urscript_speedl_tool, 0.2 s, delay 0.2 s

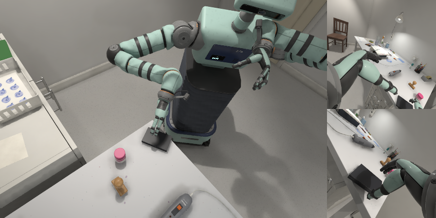R 66 664 378, -8 94 -34, -36 -35 -87, 70, tips 13 -3 105, 18 78 105, 3 80 105. L 322 403 445, -78 42 -46, -50 3 87, 81, tips 13 10 103, 18 -89 104, 3 -89 105. Camera 719, 11 81 58, 99 -13 0

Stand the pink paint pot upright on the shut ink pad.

speedl(in_tool([-0.083, 0.083, 0.000, -0.10, 0.37, 0.53]), a=5) # right
rq_move(53) # right
set_thumb([0.004, -0.006, -0.001]) # right
set_index([0.000, 0.012, 0.000]) # right
set_middle([0.000, 0.010, 0.000]) # right
speedl(in_tool([0.000, 0.000, 0.000, 0.00, 0.00, 0.00]), a=5) # left
rq_move(0) # left
set_thumb([0.000, 0.000, 0.000]) # left
set_index([0.000, 0.000, 0.000]) # left
set_middle([0.000, 0.000, 0.000]) # left
